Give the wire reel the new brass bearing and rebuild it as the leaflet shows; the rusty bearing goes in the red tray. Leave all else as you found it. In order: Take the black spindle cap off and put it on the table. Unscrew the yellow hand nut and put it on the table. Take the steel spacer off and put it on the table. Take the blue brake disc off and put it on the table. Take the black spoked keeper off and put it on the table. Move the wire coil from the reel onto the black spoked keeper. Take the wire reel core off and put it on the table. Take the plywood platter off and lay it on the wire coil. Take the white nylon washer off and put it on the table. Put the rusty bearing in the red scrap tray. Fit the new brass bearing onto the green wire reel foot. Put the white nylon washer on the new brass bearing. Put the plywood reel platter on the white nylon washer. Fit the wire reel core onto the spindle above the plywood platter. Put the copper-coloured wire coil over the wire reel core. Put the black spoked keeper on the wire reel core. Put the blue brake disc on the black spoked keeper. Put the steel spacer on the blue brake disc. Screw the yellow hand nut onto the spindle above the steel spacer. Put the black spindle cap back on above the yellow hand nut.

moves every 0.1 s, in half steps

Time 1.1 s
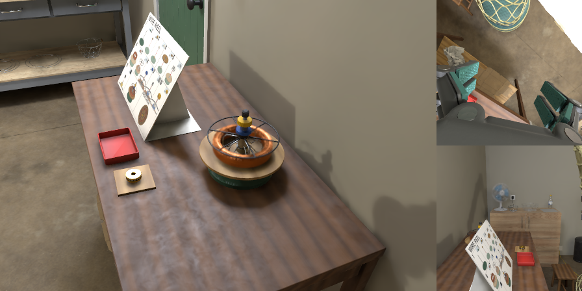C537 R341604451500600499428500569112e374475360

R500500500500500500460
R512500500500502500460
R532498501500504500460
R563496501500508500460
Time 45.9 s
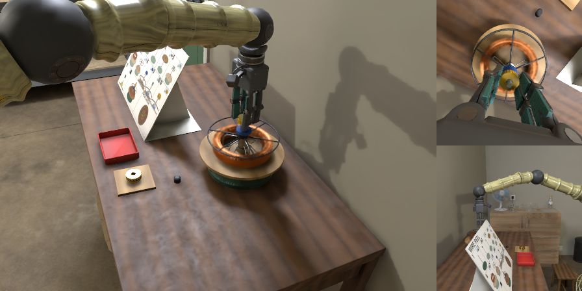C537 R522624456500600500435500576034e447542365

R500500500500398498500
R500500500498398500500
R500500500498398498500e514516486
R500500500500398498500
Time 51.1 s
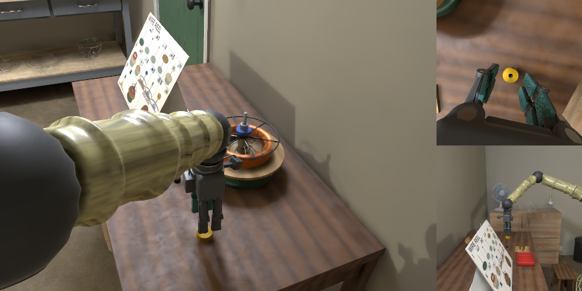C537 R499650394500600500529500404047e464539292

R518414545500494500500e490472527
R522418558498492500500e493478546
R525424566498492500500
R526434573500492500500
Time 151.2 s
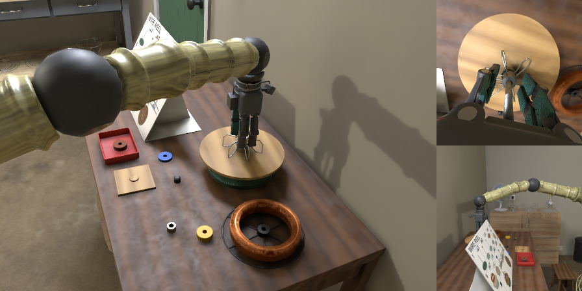C537 R522639455500600500527500404048e456556359

R498436500
R498422502
R498414500e493468495
R499416496e495472491
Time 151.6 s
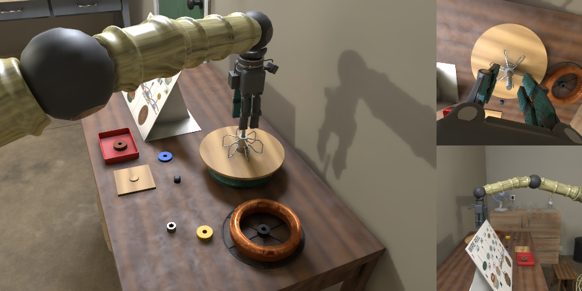C537 R522623455500600500527500404048e454549358

R504426474e500464476
R509438451500500500497
R515462425
R520486408
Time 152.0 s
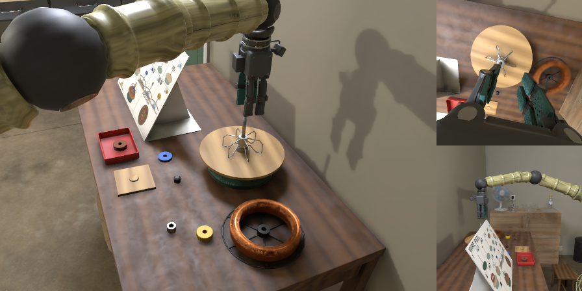C537 R524610445500600500527500404045e455540347

R520504404
R518514404
R518520406e521496410
R518524406
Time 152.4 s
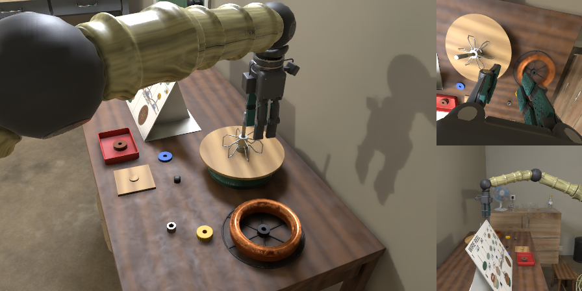C537 R529613424500600500527500404045e460536327

R520530408
R517536410
R515540411500498500500
R517544412
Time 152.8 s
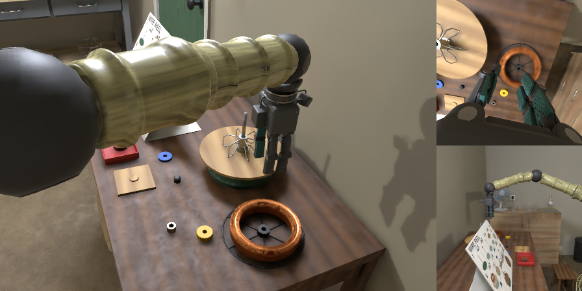C537 R533621404500600501528500404045e463537309

R516550416e510522433
R516556421e511528439
R513562427e510530447
R512568435e508530457
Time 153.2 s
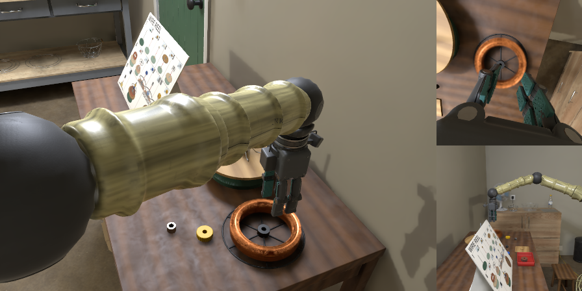C537 R537634386500600501528501404045e465543295

R507576451e510534471
R507576467498500500500e510534485
R503560482e508526497
R501536494e505514505
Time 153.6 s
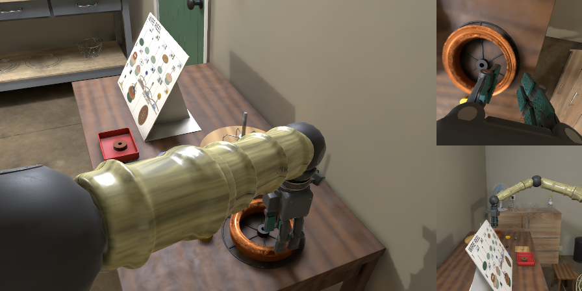C537 R539650378500600500528500404045e467550291

R498514500
hold
hold
hold
hold
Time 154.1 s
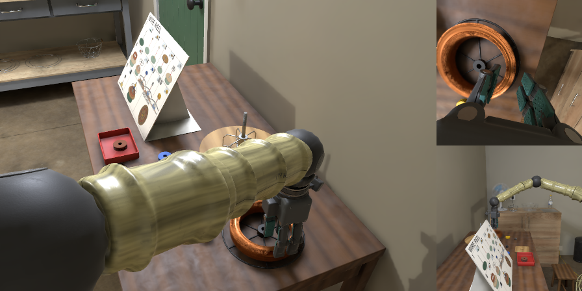C537 R539652377500600500528500404045e468550291

R498510502
R498524502
R498534502
R498536500
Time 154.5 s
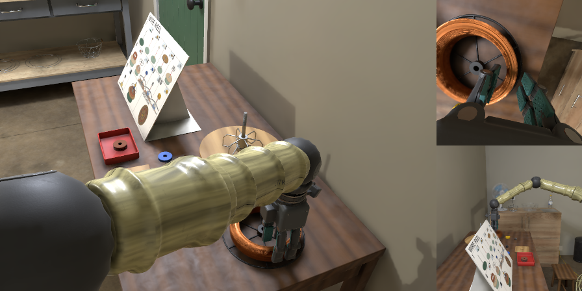C537 R539658378500600500528500404045e468552292

R498528500
R498516500
R498506500
hold
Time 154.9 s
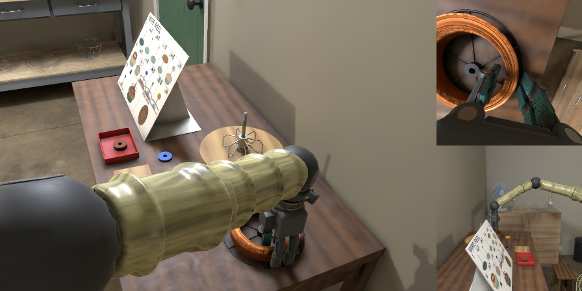C537 R539661378500600500528500404045e469554293

R500500500500500500471
hold
hold
hold
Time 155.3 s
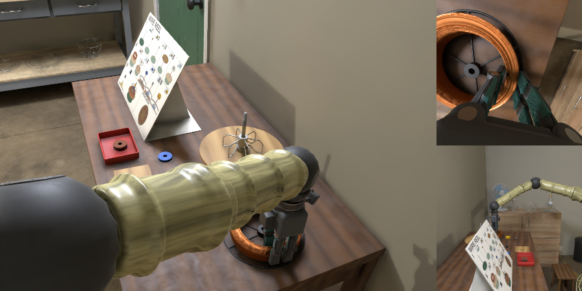C537 R539661378500600500528500404026e469554293

hold
hold
R498478502
R498456502
R497426506e491476480
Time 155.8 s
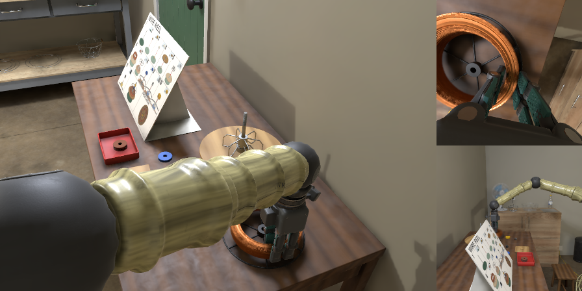C537 R539658378500600499528499404026e468552293

R494402511
R493394521
R493398533
R491404545
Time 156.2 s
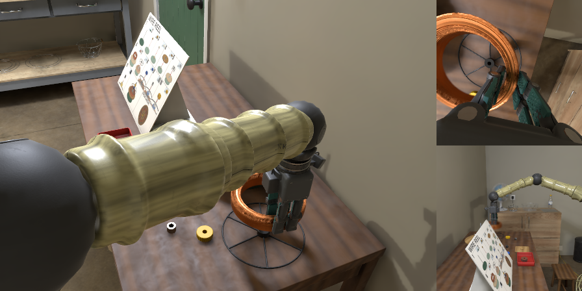C537 R538637382500600499528499404026e466544293

R488410555e492472529
R487416563
R486424569
R485432577
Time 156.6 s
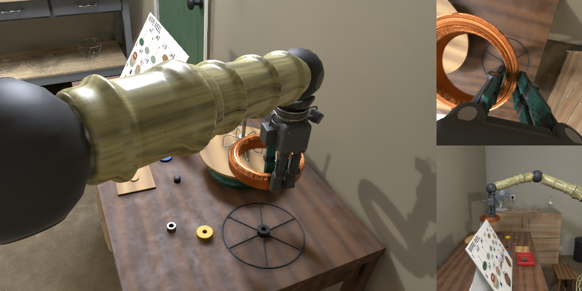C537 R536619395500600499528499404026e463537302

R482440582
R481448586
R481454590
R482462592
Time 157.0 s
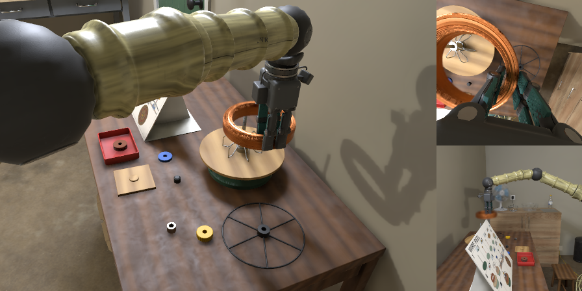C537 R532609413500600498528499404026e460534319

R482468594e489508577
R480482594504502501500
R481494588
R487510563
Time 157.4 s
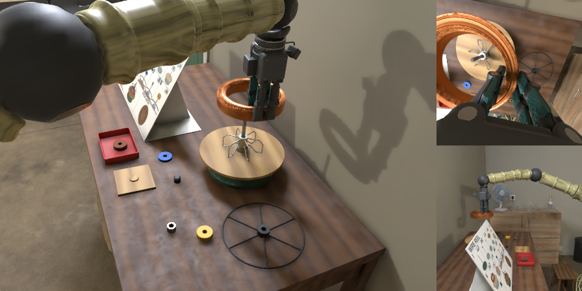C537 R528605434499600499527499404026e457536338

R493520535
R496518512
R498512500
R498506500
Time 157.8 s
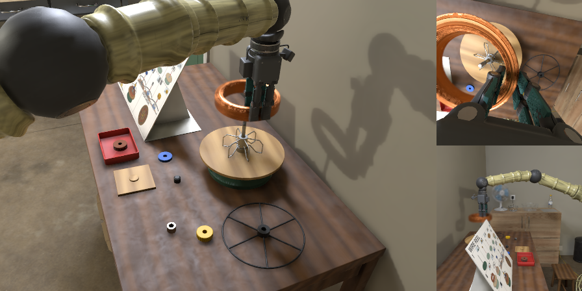C537 R527610438500600499527499404026e457539342

R498500502
R498498500
hold
R498494500504500501500
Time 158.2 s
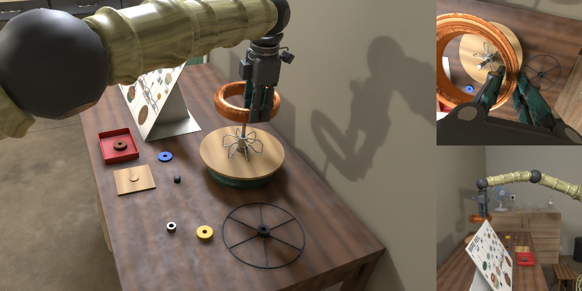C537 R527611439500600499527499404026e457539342

hold
hold
hold
R498510500
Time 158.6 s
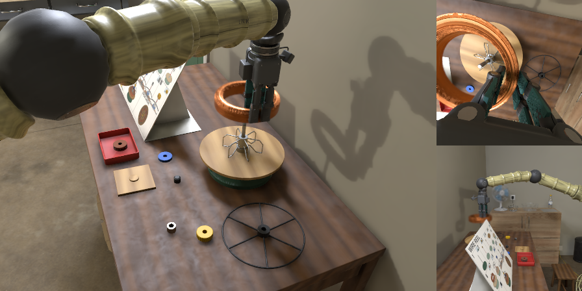C537 R527611439500600500527500404026e457539342

R498528500
R498548500
R498558500
R498564500e514532498
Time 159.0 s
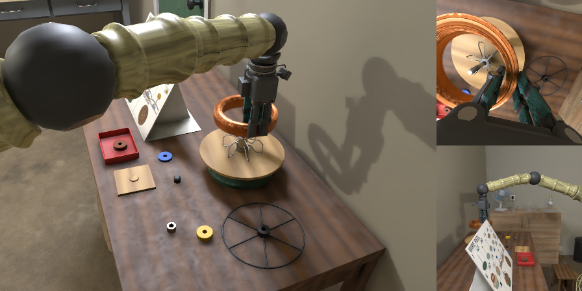C537 R527623438500600500527500404026e458543342

R498564502e512532498
R498564500e512530498
R498562500e512530500
R498556500e510528499
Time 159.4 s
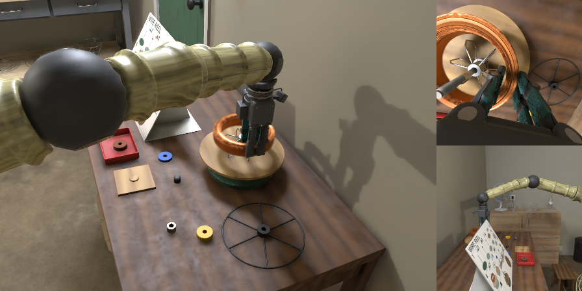C537 R527638439500600500527500404026e461550343

R498550500
R498532500
R496518499500500500519
R496504499
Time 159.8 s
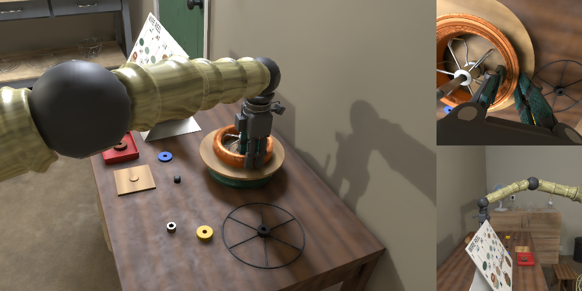C537 R527645439500600499527499404042e461554344

hold
hold
R500500500
hold
hold
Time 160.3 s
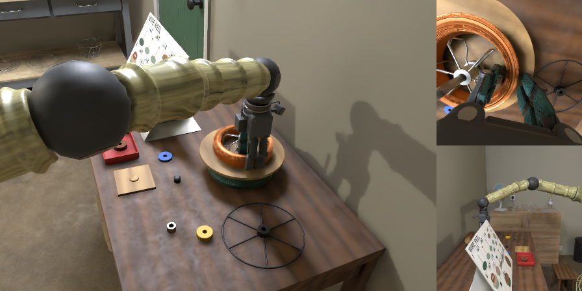C537 R527646439500600500527500404045e461554344

R498482500
R500462500
R498440498
R499432492500502500500
